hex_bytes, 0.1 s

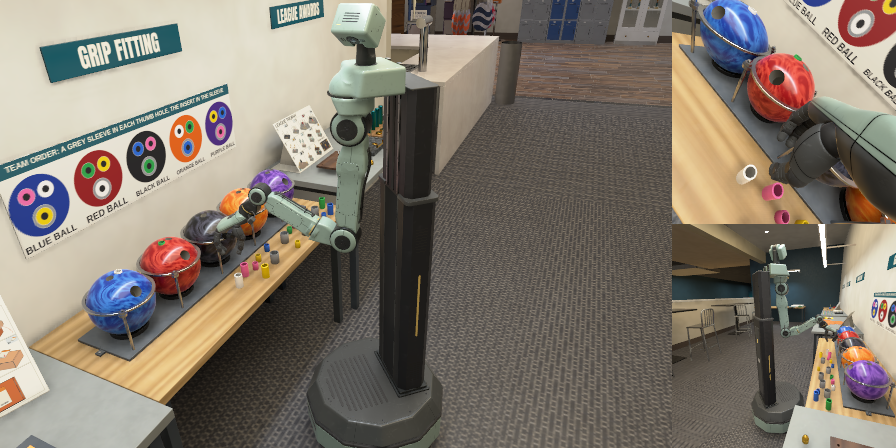R -433 951 1581, -4 100 0, -99 -4 9, 39, tips 20 27 149, 30 85 150, 8 85 150, -13 48 80. Base. Camera 1100, -2 48 88, 100 4 0

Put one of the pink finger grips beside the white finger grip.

71C7768A08117F97FDA79800800800800800800800800800800800800800800800
